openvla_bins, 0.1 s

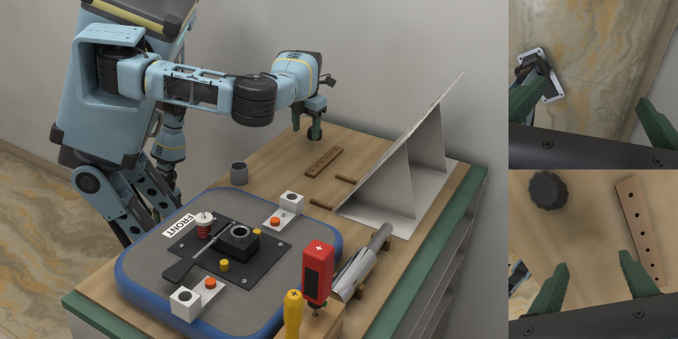R 149 -111 1515, 5 81 59, 71 39 -59, 61. L -349 187 2135, -3 79 61, 56 -49 67, 110. Base. Camera 1648, 0 -84 -54

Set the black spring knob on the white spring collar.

135 121 143 125 128 131 141 128 128 128 128 128 128 255 128 128 128
